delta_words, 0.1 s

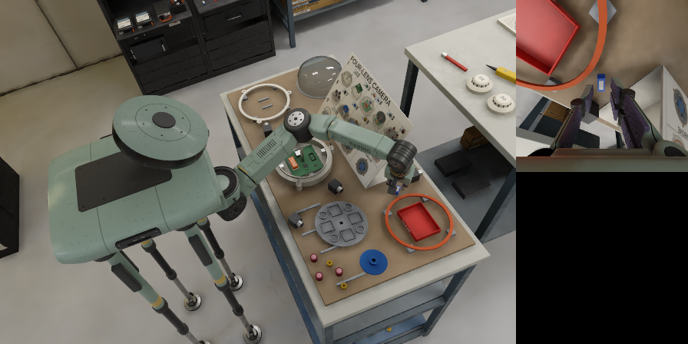R 316 1252 823, 12 97 21, -88 0 48, 28. Base. Camera 1312, -11 80 59, 99 14 0

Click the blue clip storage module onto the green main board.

R right 1 down 12 away 1 tipaway 0 B500500500
